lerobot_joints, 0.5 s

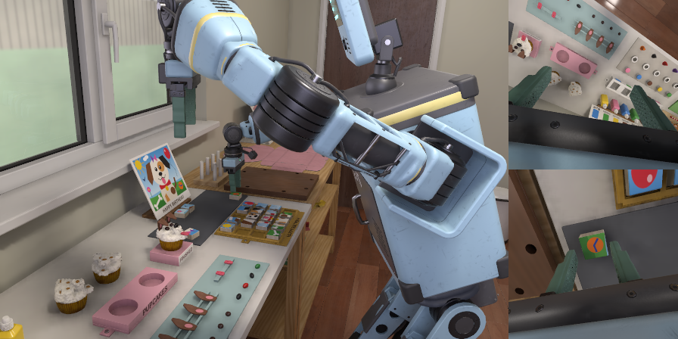R joints 80 74 -70 84 84 -83 25, 446 -542 47, -6 1 -100, 28 96 -1, 46. L joints 137 32 -82 78 109 -115 52, 504 203 437, 0 0 -100, 0 100 0, 110. Torso joints 454. Base. Camera 365 1017 605, 1 -95 -30, -100 -1 2
{"right_j1.pos": 80.4, "right_j2.pos": 73.7, "right_j3.pos": -70.3, "right_j4.pos": 83.8, "right_j5.pos": 83.9, "right_j6.pos": -83.1, "right_j7.pos": 25.3, "right_grip.pos": 42, "left_j1.pos": 137.3, "left_j2.pos": 31.6, "left_j3.pos": -81.9, "left_j4.pos": 77.6, "left_j5.pos": 109.1, "left_j6.pos": -115.4, "left_j7.pos": 52.1, "left_grip.pos": 100, "t1.pos": 454.0, "forward.pos": 0.0, "left.pos": 0.0, "turn_left.pos": 0.0}

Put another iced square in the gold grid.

{"right_j1.pos": 78.0, "right_j2.pos": 72.1, "right_j3.pos": -71.0, "right_j4.pos": 81.9, "right_j5.pos": 83.1, "right_j6.pos": -80.0, "right_j7.pos": 24.9, "right_grip.pos": 36, "left_j1.pos": 137.3, "left_j2.pos": 31.6, "left_j3.pos": -81.9, "left_j4.pos": 77.7, "left_j5.pos": 109.1, "left_j6.pos": -115.4, "left_j7.pos": 52.1, "left_grip.pos": 100, "t1.pos": 454.1, "forward.pos": 0.0, "left.pos": 0.0, "turn_left.pos": 0.0}
